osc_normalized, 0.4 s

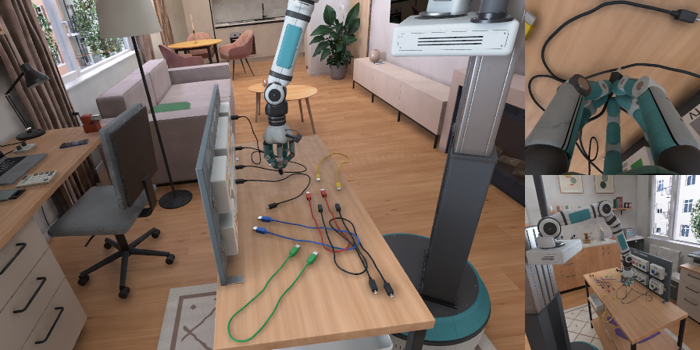R 488 320 885, -2 8 -100, 97 23 0, 10, tips 0 -13 146, 11 -4 145, 7 10 145, -7 12 146, -12 -6 146. Base. Camera 21 1221 1410, 45 -75 -48, -88 -47 -9

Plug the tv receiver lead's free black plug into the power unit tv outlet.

[-0.004, 0.034, 0.023, 0.042, -0.049, -0.442, 1.00, 0.000, 0.000, 0.000, 0.000, 0.000, 0.000, 0.000, 0.000, 0.000, 0.000, 0.000, 0.000, 0.000, 0.000, 0.000, 0.000, 0.000, 0.000]
